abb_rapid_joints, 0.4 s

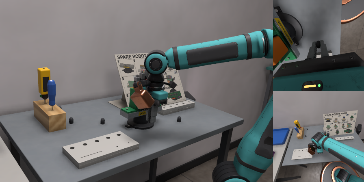R joints -50 -23 128 0 75 -47, 287 268 81, 0 0 -100, -99 -11 0, 14. Camera -465 864 474, 79 -54 -29, -55 -83 7
MoveAbsJ [-49.8,-23.1,128.3,0.1,74.6,-46.7], vmax, fine, tool0;
g_MoveTo 14.3;

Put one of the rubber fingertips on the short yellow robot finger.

MoveAbsJ [-45.0,-21.1,116.0,0.0,85.1,-51.5], vmax, fine, tool0;
g_MoveTo 0.0;
